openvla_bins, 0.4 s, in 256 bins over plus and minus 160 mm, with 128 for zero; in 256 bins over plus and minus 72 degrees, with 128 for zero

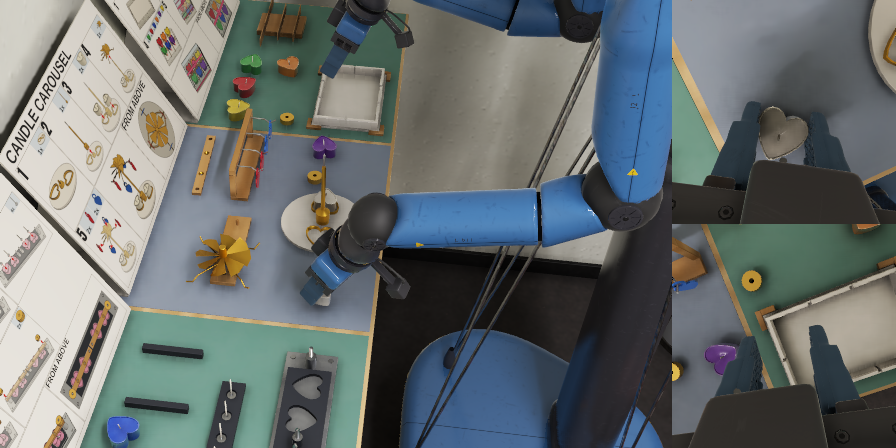R -4 -292 1714, -40 56 73, 31 -67 68, 40. L -24 96 1466, -35 44 83, 65 -52 55, 37. Base. Camera 1954, 3 -71 -70

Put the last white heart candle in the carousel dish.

128 128 128 128 128 128 108 128 91 124 122 139 140 92 128 128 128
